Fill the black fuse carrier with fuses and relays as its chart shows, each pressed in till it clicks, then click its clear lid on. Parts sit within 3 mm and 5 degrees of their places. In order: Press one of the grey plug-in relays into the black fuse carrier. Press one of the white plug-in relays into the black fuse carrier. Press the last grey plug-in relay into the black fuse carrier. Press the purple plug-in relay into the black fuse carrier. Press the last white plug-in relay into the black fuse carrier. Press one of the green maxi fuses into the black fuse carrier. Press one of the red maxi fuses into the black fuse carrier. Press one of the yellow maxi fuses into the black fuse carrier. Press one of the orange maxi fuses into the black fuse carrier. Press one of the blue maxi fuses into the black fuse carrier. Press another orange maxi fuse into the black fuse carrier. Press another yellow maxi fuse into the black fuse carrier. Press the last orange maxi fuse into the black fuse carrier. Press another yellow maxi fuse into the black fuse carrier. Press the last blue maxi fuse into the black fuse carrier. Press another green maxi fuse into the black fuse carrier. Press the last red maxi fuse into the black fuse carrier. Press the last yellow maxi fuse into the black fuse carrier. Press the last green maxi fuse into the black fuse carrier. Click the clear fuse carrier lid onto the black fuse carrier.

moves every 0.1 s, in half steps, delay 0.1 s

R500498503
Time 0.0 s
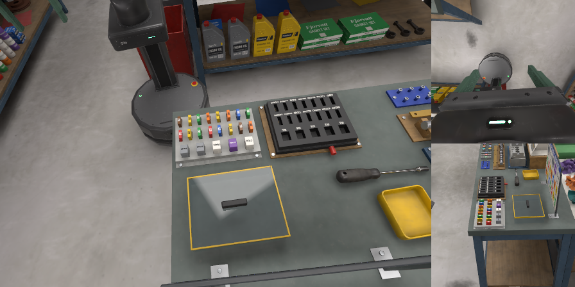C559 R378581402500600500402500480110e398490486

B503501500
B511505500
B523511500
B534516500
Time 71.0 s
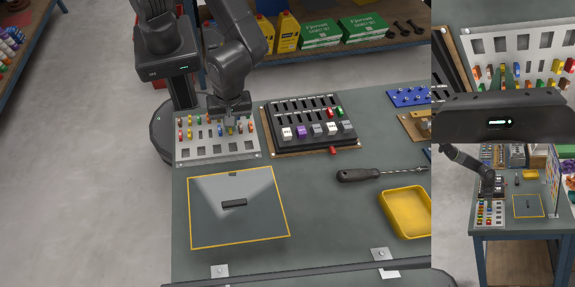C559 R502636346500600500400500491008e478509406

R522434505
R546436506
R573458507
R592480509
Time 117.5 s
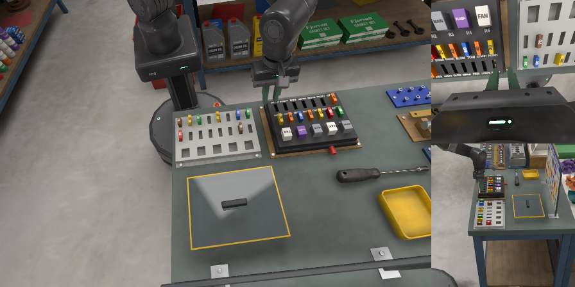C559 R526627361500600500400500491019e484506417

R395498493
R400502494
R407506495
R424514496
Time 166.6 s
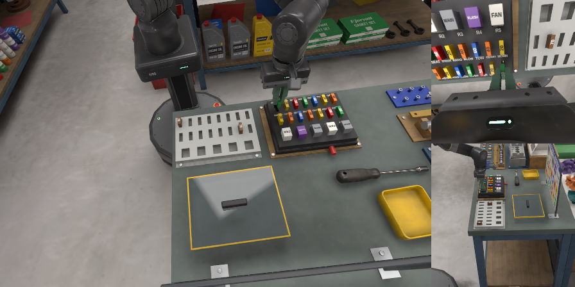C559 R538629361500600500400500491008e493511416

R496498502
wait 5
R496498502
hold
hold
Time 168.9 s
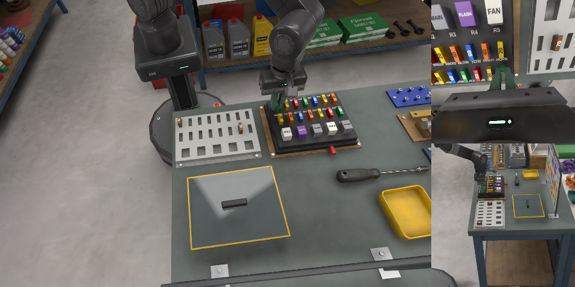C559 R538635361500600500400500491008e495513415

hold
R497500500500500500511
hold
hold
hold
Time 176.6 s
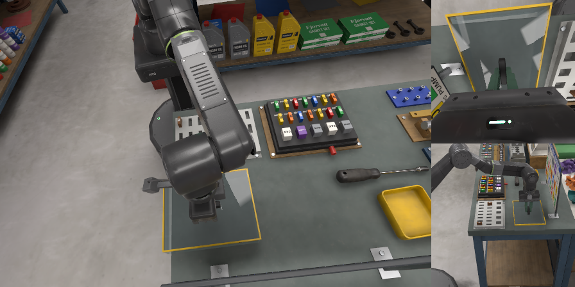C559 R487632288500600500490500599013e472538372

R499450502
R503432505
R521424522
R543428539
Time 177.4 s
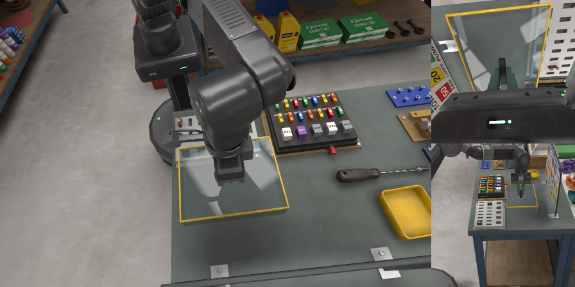C559 R506613303500600500490500599013e478524387

R581498572500502500500
R581498572
R581496575
R580496574
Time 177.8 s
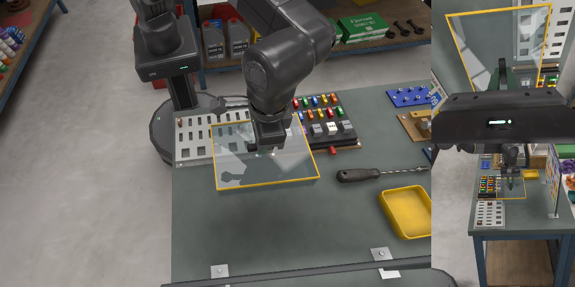C559 R524613319499600500491500600013e486519396

R581496572
R581498572
R581498572
R578496572
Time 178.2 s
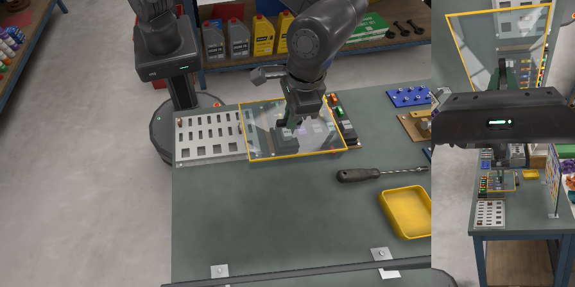C559 R543613335499600500491500600013e494518405

R575498570
R570502563
R552516547501502498500
R532530531
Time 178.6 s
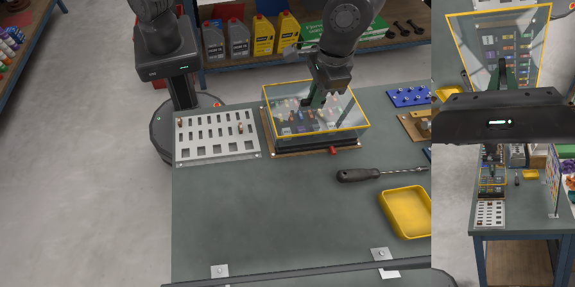C559 R558615348499600500491500600013e501519411

R512530514
R501520506
R497508500
hold
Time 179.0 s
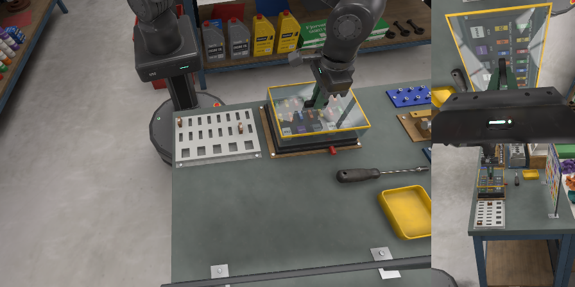C559 R560620350500600500492500600013e503521411

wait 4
R496496502
hold
hold
hold
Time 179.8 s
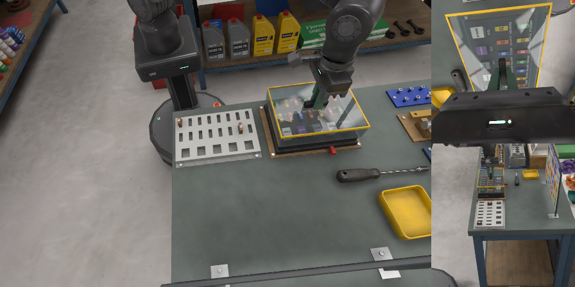C559 R560620350500600500492500600013e503521411

hold
R499500502
R499504502
R499506502
R499506502
R496506502
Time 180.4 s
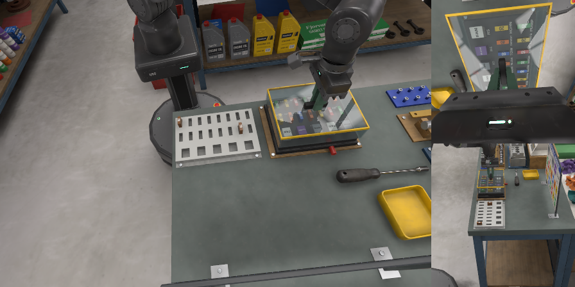C559 R560622350500600500492500600013e504522411

R496508502
R499508502
R499508502
R499508502
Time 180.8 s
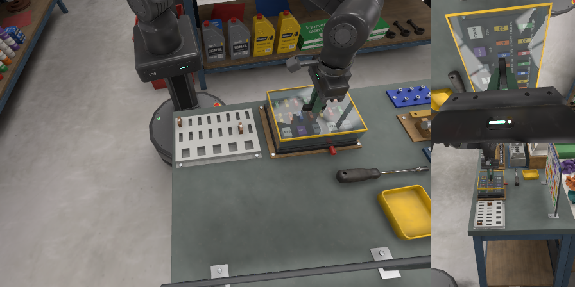C559 R560624350500600500492500600013e504523410

R497508500
R497508500
R496508502
R498510503
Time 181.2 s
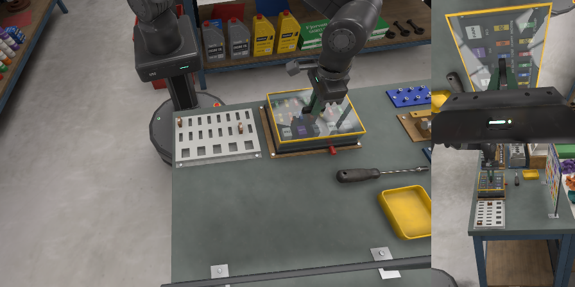C559 R560626350500600500491500600013e505523410

R499516502
R499520502
R499522502
R497524500
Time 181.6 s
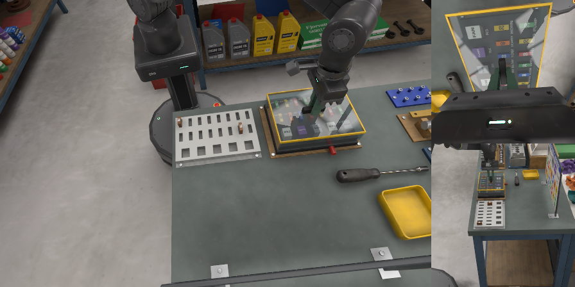C559 R560626350500600500491500600013e505524410

R497520500
R497514500
R497510500
R497504500
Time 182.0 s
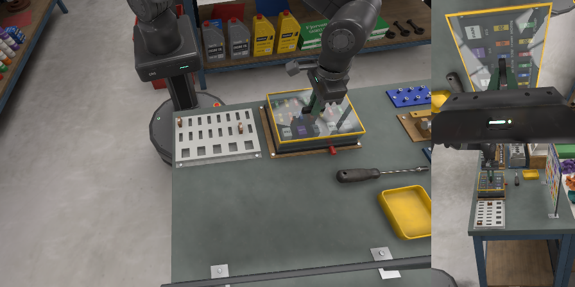C559 R560626350500600500491500600013e505524410

R497500500
R497496500
hold
hold
R497496500500500500521
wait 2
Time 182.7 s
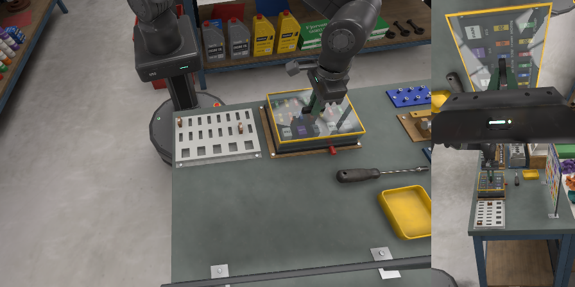C559 R560626350500600500491500600013e505523410

hold
hold
hold
R498496503
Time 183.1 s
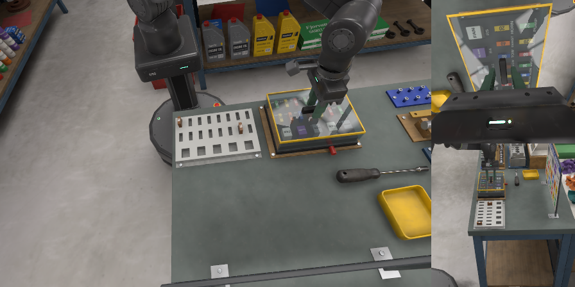C559 R560626350500600500492500600034e505523410

R498488503
R498474503
R499450504
R498432512500500500526
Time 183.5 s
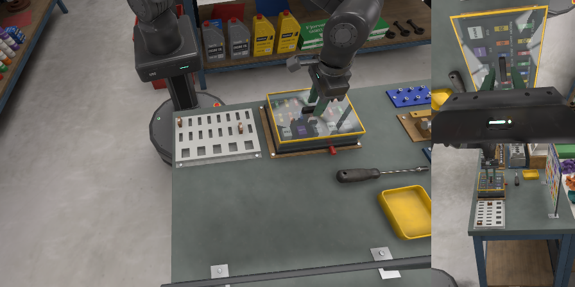C559 R560620350500600500491500600034e503521411

R495424532
R492428552
R492444558
R493462551
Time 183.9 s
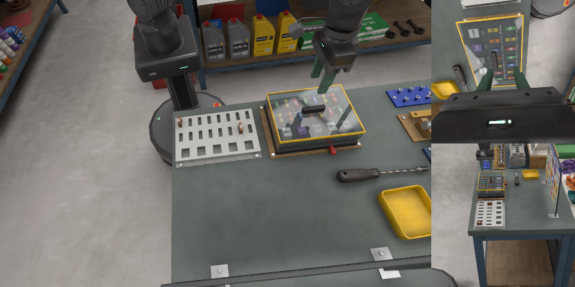C559 R559606360500600500491500600060e497512420

R496478537
R497488523
R497494510
hold
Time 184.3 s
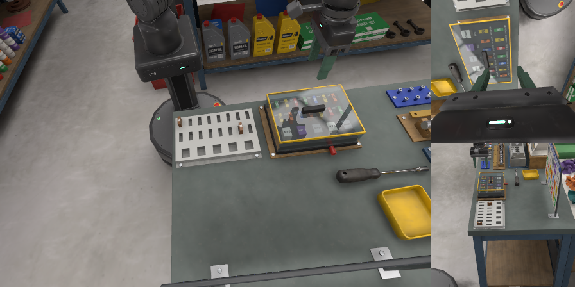C559 R559603365500600500491500600060e495509423

hold
hold
hold
hold
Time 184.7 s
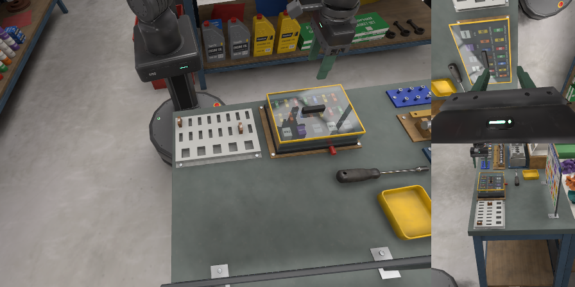C559 R559603365500600500491500600060e495509423

hold
hold
hold
hold
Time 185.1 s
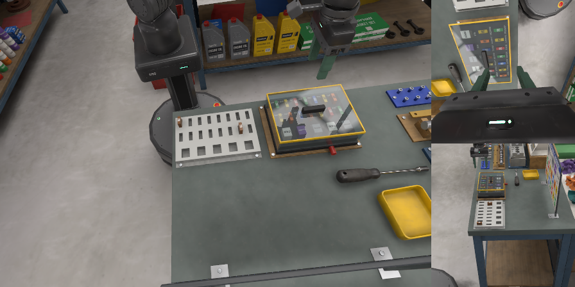C559 R559603365500600500491500600060e495509423

done
